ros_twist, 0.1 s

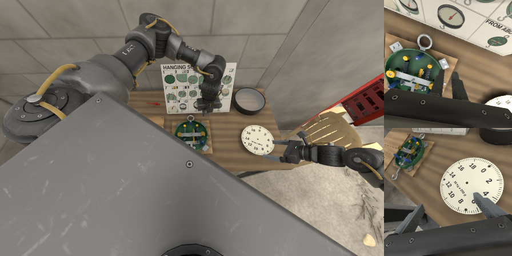R 492 -182 98, -3 67 -74, 96 -18 -21, 110. L 481 196 110, 0 0 -100, 69 -72 0, 18. Base. Head 34 63. Camera 103 36 725, 37 26 -89, 56 -83 0

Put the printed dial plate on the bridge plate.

right_twist: {linear: {x: 0.055, y: 0.025, z: -0.020}, angular: {x: -0.68, y: -0.35, z: 0.85}}
right_gripper: {position: 0.110}
left_twist: {linear: {x: 0.000, y: 0.000, z: 0.000}, angular: {x: 0.00, y: 0.00, z: 0.00}}
left_gripper: {position: 0.018}
cmd_vel: {linear: {x: 0.000, y: 0.000}, angular: {z: 0.00}}
head: {pan: 0.00, tilt: 0.00}
